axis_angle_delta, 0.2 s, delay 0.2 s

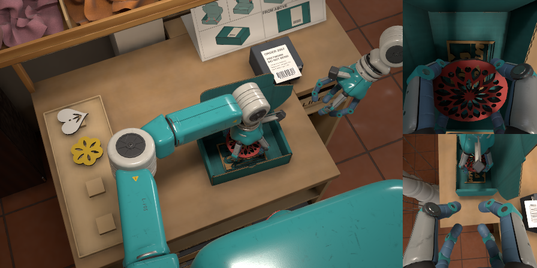R 389 -218 193, 1 57 -82, 67 -62 -42, 40, tips 0 -27 124, 26 0 123, 0 27 123, -26 0 123. L 415 -28 61, 1 1 -100, -73 -68 -1, 72, tips 0 47 123, 38 0 122, 0 -38 122, -38 0 122. Base. Camera -56 225 1168, 43 -13 -89, -33 -94 -2

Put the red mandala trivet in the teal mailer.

right position: 0.0 0.0 0.0; gripper: 4.1; thumb: 0.0 0.0 0.0; index: 0.1 0.0 0.0; middle: 0.0 0.0 0.0; ring: 0.0 0.0 0.0
left position: 0.2 0.0 -3.8; rotation: -0.85 -0.44 -0.27 0.3; gripper: 5.7; thumb: 0.0 -1.4 -0.2; index: -1.8 0.0 -0.4; middle: 0.0 1.7 -0.3; ring: 1.8 0.0 -0.4
